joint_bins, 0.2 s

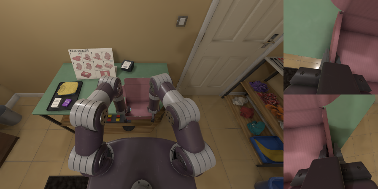R joints -21 55 29 98 35 -29 -17, 465 -106 762, 44 -13 -89, 2 -99 16, 23. L joints -10 43 50 88 11 -27 0, 457 138 761, 43 1 -90, 2 -100 0, 13. Torso joints 738. Base. Head 0 54. Camera 31 2 1606, 57 0 -82, 0 -100 0

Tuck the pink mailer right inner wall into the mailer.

128 128 128 128 127 128 128 54 128 128 128 128 128 128 128 1 128 128 128 128 128 128
